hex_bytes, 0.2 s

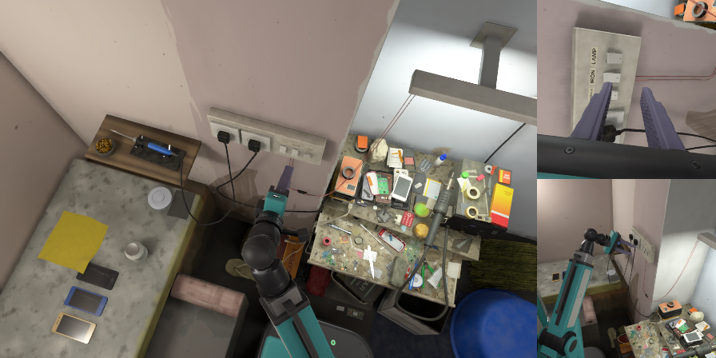R 52 999 403, 26 47 84, -14 88 -45, 40. Camera 2075, 0 93 37, 100 0 0

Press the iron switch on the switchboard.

7FA8077DC800800800AFF
